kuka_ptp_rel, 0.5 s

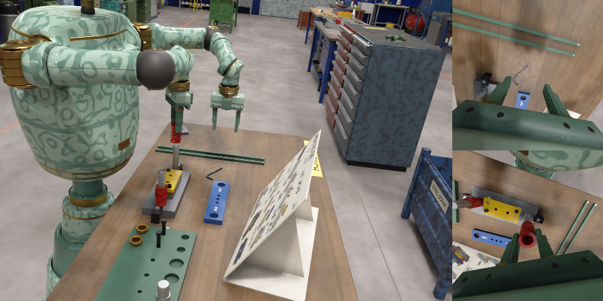R joints 99 -8 -97 103 124 -99 97, 272 105 198, 0 -1 -100, -70 72 -1, 32. L joints 94 62 -100 122 114 -97 14, 382 269 164, 1 -1 -100, 97 25 0, 66. Torso joints 422. Base. Camera 786 -957 663, -28 87 -42, 94 34 9

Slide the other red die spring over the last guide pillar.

R: PTP_REL {A1 -1.66, A2 0.49, A3 -0.96, A4 -0.14, A5 -2.15, A6 0.85, A7 -0.83}
R: GRIP(22.3)
